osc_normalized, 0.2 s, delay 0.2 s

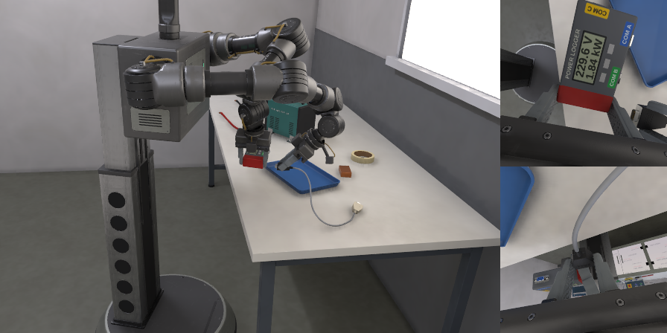R 423 19 936, -68 5 -73, 0 -100 -7, 31. L 321 28 930, -2 31 -95, 100 0 -2, 70. Base. Camera 522 -1374 1538, -14 90 -40, 99 17 4

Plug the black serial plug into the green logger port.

[-0.018, 0.035, -0.001, 0.004, -0.006, -0.005, 0.99, 0.002, -0.009, -0.002, 0.000, 0.000, 0.000, -0.10, 0.000, 0.000, 0.000]
